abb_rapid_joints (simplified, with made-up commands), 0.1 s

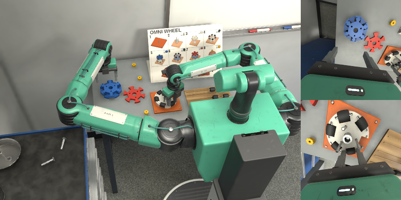R joints 90 -1 -98 95 -91 82 -114, 455 144 48, 0 0 -100, 50 -86 0, 35. L joints 105 69 -101 97 96 -92 27, 569 468 157, 0 0 -100, 0 -100 0, 85. Torso joints 573. Base. Camera -615 450 1362, 64 -11 -76, -17 -99 1
T_ROB_R: MoveAbsJ [89.8,-0.7,-97.9,95.3,-91.2,82.1,-114.1], v10, fine, tool0;
T_ROB_R: g_MoveTo 35.1;
T_ROB_L: MoveAbsJ [105.4,69.1,-101.4,96.6,95.6,-92.2,27.0], v10, fine, tool0;
T_ROB_L: g_MoveTo 84.5;
Set_torso [573.0];
Set_base [0.0,0.0,0.0];

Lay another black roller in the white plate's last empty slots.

T_ROB_R: MoveAbsJ [91.5,0.6,-97.0,97.2,-89.7,82.9,-112.2], v100, fine, tool0;
T_ROB_L: MoveAbsJ [105.5,69.1,-101.3,96.7,95.7,-92.4,27.0], v10, fine, tool0;
Set_torso [571.9];
Set_base [-0.2,-0.2,0.0];
